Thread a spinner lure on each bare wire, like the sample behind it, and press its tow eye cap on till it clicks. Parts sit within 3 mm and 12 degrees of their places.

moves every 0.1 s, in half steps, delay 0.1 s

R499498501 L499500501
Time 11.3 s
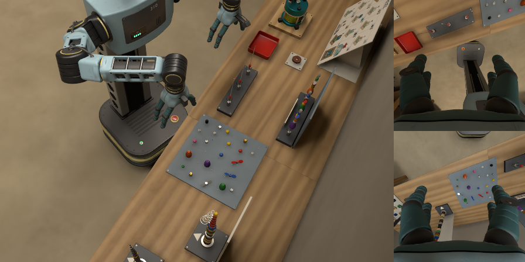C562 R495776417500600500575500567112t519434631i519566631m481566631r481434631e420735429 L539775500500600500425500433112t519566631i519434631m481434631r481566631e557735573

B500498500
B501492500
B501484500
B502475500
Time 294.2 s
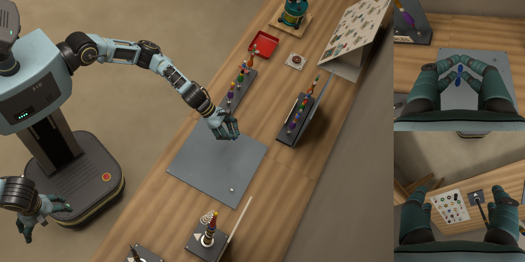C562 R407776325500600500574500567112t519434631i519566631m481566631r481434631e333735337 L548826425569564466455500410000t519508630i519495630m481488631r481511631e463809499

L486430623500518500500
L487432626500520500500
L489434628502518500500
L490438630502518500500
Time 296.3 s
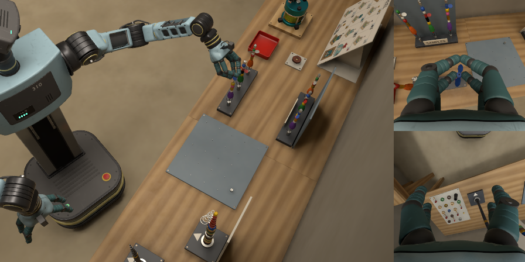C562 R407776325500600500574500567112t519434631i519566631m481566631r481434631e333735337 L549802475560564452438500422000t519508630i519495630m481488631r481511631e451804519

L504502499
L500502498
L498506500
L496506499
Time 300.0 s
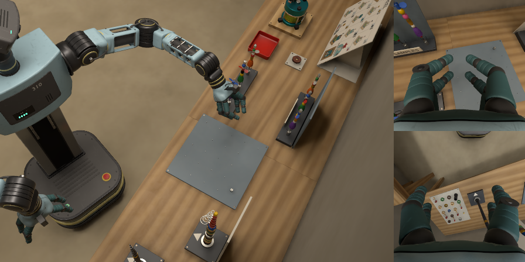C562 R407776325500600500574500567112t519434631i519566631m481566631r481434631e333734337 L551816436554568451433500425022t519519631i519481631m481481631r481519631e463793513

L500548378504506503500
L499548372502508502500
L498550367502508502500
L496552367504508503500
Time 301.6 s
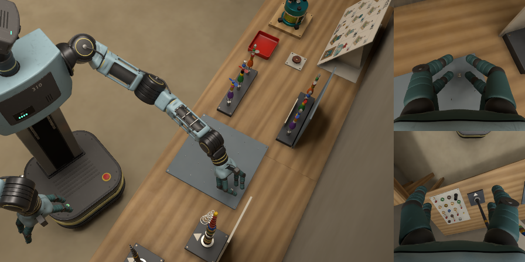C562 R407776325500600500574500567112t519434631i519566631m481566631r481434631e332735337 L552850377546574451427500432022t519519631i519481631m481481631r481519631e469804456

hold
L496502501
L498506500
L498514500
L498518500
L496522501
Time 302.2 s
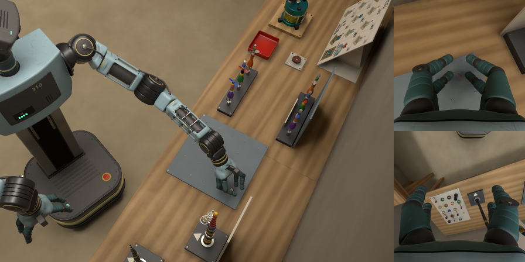C562 R407776325500600500574500567112t519434631i519566631m481566631r481434631e332735337 L552851377546574451427500432022t519519631i519481631m481481631r481519631e469804455

L496522501
L496518501
L498512502
hold
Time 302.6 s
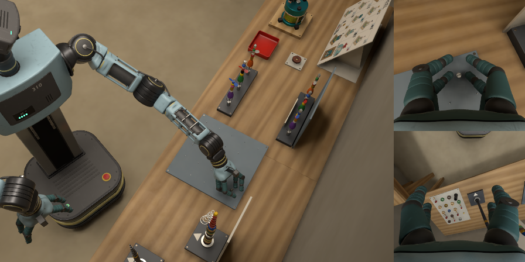C562 R407776325500600500574500567112t519434631i519566631m481566631r481434631e332735337 L552855377545574451427500432022t519519631i519481631m481481631r481519631e468804454

hold
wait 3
L495498503
hold
hold
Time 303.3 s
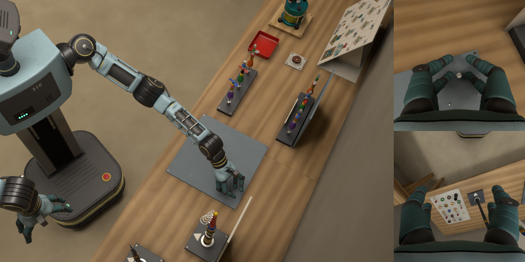C562 R407776325500600500574500567112t519434631i519566631m481566631r481434631e332735337 L552856377546574451427500432022t519519631i519481631m481481631r481519631e468804453

hold
Lt500495500i500505500m500505500r500495500
hold
Lt500495500i500505500m500505500r500495500
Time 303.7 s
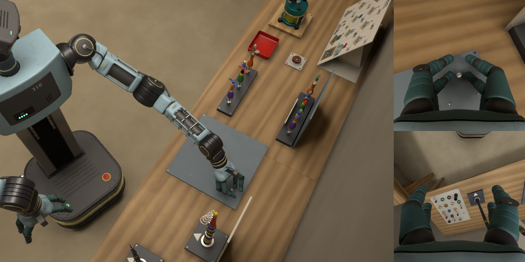C562 R407776325500600500574500567112t519434631i519566631m481566631r481434631e332735337 L552856377546574451427500432017t519517631i519483631m481483631r481517631e468805454

Lt500495500i500505500m500506500r500495500
Lt500495500i500505500m500505500r500495500
Lt500495500i500505500m500506500r500495500
Lt500495500i500505500m500501500r500500499
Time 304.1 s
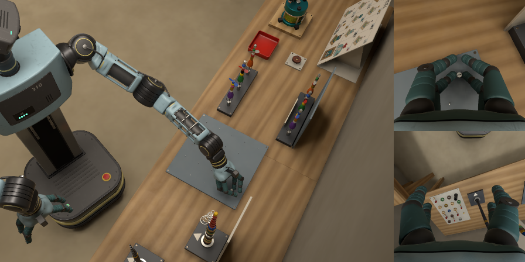C562 R407776325500600500574500567112t519434631i519566631m481566631r481434631e332735337 L552856377546574451427500432005t519510631i519489631m481487632r481513631e468805454

L498498502t500495500i500505500r500501500
L498496502t500499499i500502499m500504498r500497499
L498488502t500497498i500505497m500509496r500491497
L497478504t500495497i500509495m500513495r500487495
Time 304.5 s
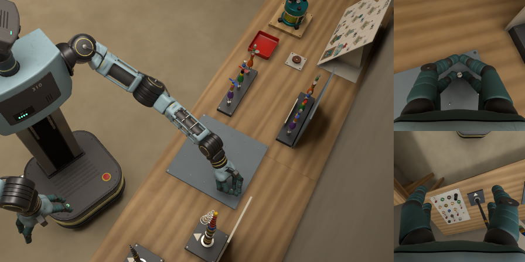C562 R407776325500600500574500567112t519434631i519566631m481566631r481434631e332735337 L552855377546574451427500432000t519507631i519492631m481488632r481513631e468805454

L496458511
L496438524t500499499i500503499m500507498r500493498
L493422548500498500500e516496566
L493414574
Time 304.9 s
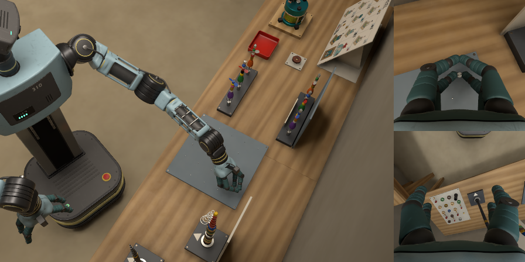C562 R407776325500600500574500567112t519434631i519566631m481566631r481434631e332735337 L552848379546574451427500432000t519507630i519494630m481489632r481512631e469805457

L491416594500496500500
L491420606500496500500
L492426610500494500500
L491430614500494502500
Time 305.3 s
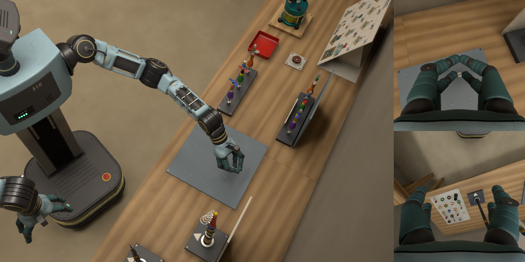C562 R407776325500600500574500567112t519434631i519566631m481566631r481434631e332734337 L551835395547574452429500430000t519507630i519494630m481489632r481512632e472804474

L491434616500494502500
L493436619
L493440619502496500500
L494442621502494500500e483434603
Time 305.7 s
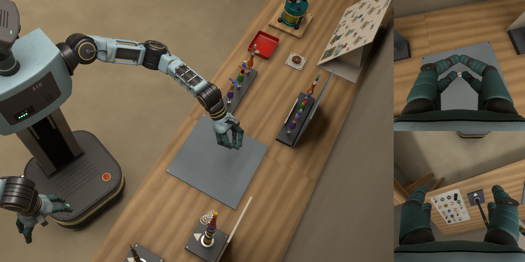C562 R407776325500600500574500567112t519434631i519566631m481566631r481434631e332734337 L550824414549574453431500428000t519507630i519494630m481489632r481512632e471800492

L492444623e477420604
L492444621500494502500e471434590
L491444616500496500500e464484565
L493446619500494500500
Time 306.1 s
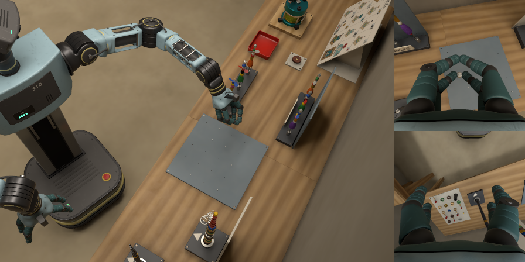C562 R407776325500600500574500567112t519434631i519566631m481566631r481434631e333734337 L549815434550574455433500425000t519507630i519494630m481489632r481512632e467788509

L493450625
L497454630502492500500
L496458631
L497462628502494500500
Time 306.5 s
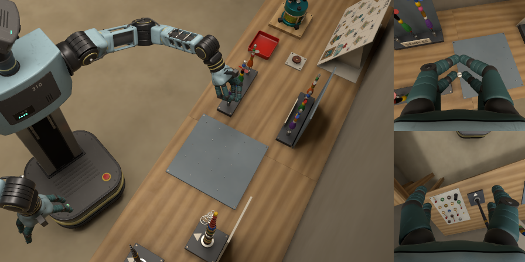C562 R407776325500600500574500567112t519434631i519566631m481566631r481434631e333735337 L548807454551574456435500424000t519507630i519494630m481489632r481512632e460795515

L498470611
L500478591
L503488564
L503494541
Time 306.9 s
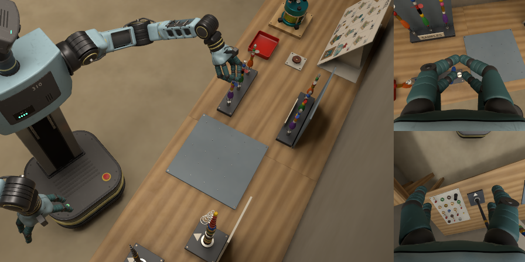C562 R407776325500600500574500567112t519434631i519566631m481566631r481434631e333735337 L548802472552574457436500423000t519507630i519494630m481489632r481512632e457799517

L500498520
L498498510500498500500
hold
hold
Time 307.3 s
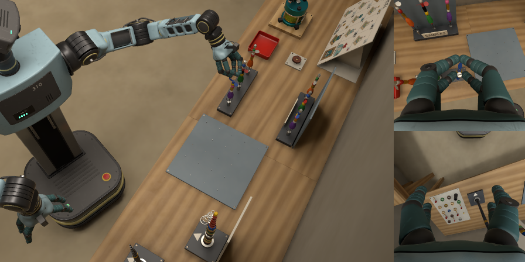C562 R407776325500600500574500567112t519434631i519566631m481566631r481434631e333735337 L549802476552574458437500422000t519507630i519494630m481489632r481512632e456799517

hold
L501500496
L505500493
L510500492
L510500492
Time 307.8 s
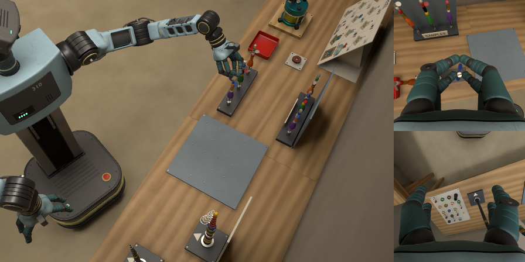C562 R407776325500600500574500567112t519434631i519566631m481566631r481434631e333735337 L550802475552574458437500422000t519507630i519494630m481489632r481512632e457799517

L507502495
L503502494
L500504498
L498504500
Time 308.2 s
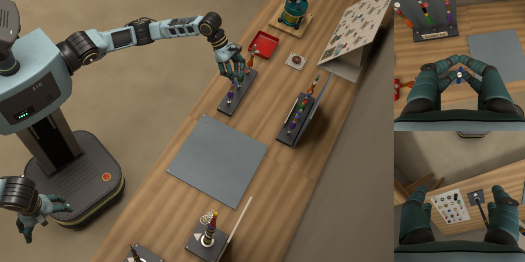C562 R407776325500600500574500567112t519434631i519566631m481566631r481434631e333735337 L551803474552574458437500422000t519507630i519494630m481489632r481512632e458797517

L498506502
L496506499
L496508499
L496510499
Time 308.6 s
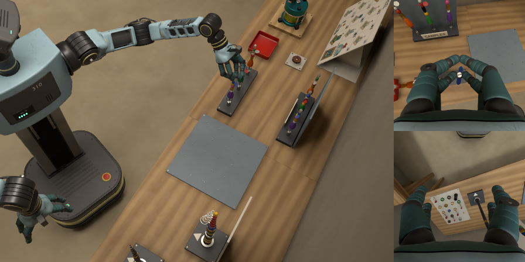C562 R407776325500600500574500567112t519434631i519566631m481566631r481434631e333735337 L552804474552574458437500422000t519507630i519494630m481489632r481512632e457798517

hold
hold
hold
hold
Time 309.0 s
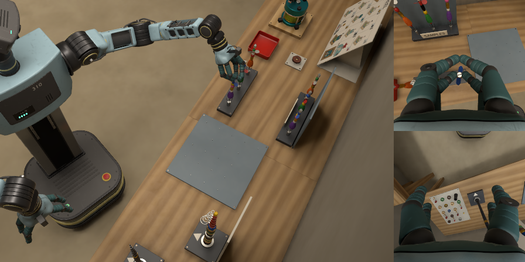C562 R407776325500600500574500567112t519434631i519566631m481566631r481434631e333735337 L551806474552574458437500422000t519507630i519494630m481489632r481512632e457799517

Lt500499500i500502499m500506498r500494498
Lt500503501i500497500m500502499r500498499
Lt500507501i500492501m500497499r500502499
Lt500508500i500491500m500496499r500503499
Lt500506500i500493500m500496499r500503499
Li500496500r500502500
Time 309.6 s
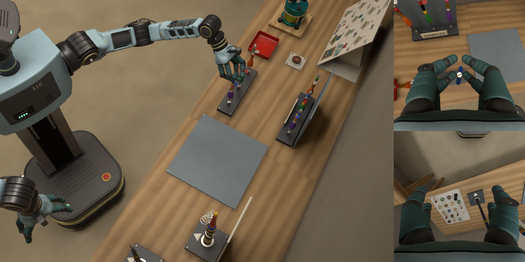C562 R407776325500600500574500567112t519434631i519566631m481566631r481434631e333735337 L551806474552574458437500422009t519513631i519488631m481486631r481514631e457799517

hold
hold
Le503504494
L498498502e509524473
Le515544450
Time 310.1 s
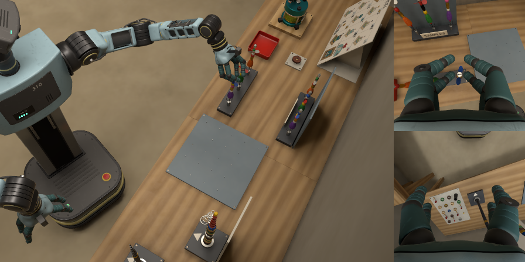C562 R407776325500600500574500567112t519434631i519566631m481566631r481434631e333735337 L551805474552574458437500422016t519516631i519484631m481484631r481516631e457799516

Le519554430
Le523552419
Le524546411
L496498499e524538405
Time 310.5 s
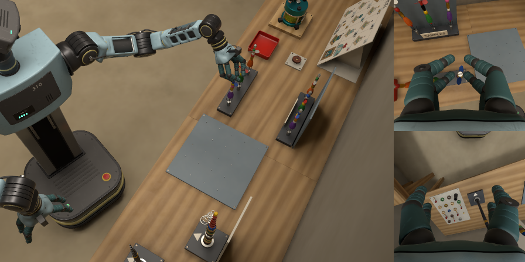C562 R408776325500600500574500567112t519434631i519566631m481566631r481434631e333735337 L552806474552574458437500422016t519516631i519484631m481484631r481516631e460807507

Le524528401
Le525518399
Le525508399
Le523498398
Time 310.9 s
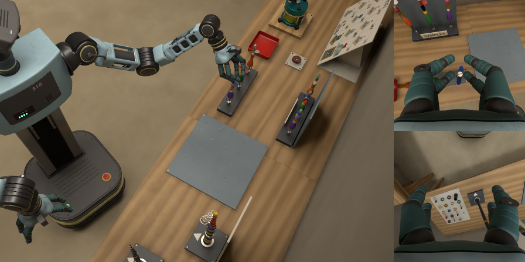C562 R407776325500600500574500567112t519434631i519566631m481566631r481434631e333735337 L551805474552574457437500422016t519516631i519484631m481484631r481516631e463812491

Le522488400
Le520480402
Le519470406
L498500502502498500500e517462409
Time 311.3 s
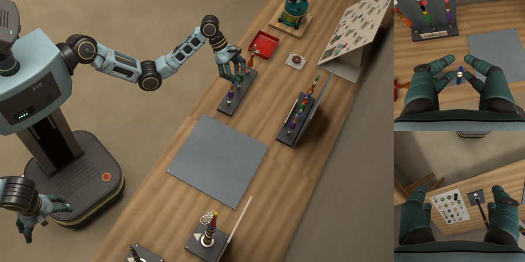C562 R407776325500600500574500567112t519434631i519566631m481566631r481434631e333735337 L551805474552574457437500423016t519516631i519484631m481484631r481516631e467811474

Le516456413
L496500501502496500500e510464435
L496498501502492500500
L498496502502486500500
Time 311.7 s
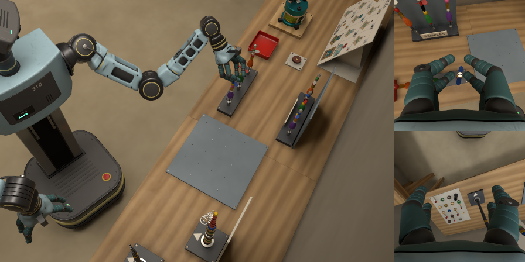C562 R407777325500600500574500567112t519434631i519566631m481566631r481434631e333735337 L552806474552574457437500422016t519516631i519484631m481484631r481516631e470805460

L498496502502478500500
L498496502500468500500
L498494502500460500500
L498494502500454500500
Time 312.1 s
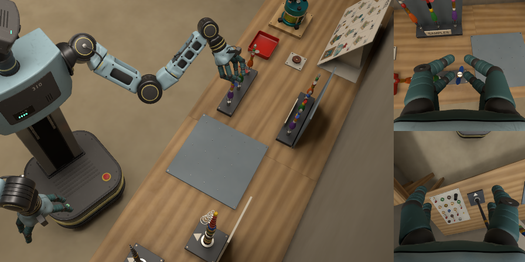C562 R407776325500600500574500567112t519434631i519566631m481566631r481434631e333734337 L552805474557574464446500416016t519516631i519484631m481484631r481516631e469805456

L498494502500452500500
L498494502500452500500
L498494502500452500500
L498494502500452500500
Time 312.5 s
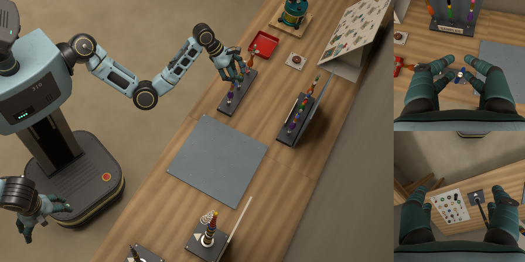C562 R407776325500600500574500567112t519434631i519566631m481566631r481434631e333734337 L552805475564574480471500404016t519516631i519484631m481484631r481516631e465807450

L498494502500452500500
L498494502500452500500
L498494502500452500500
L498492502502452500500
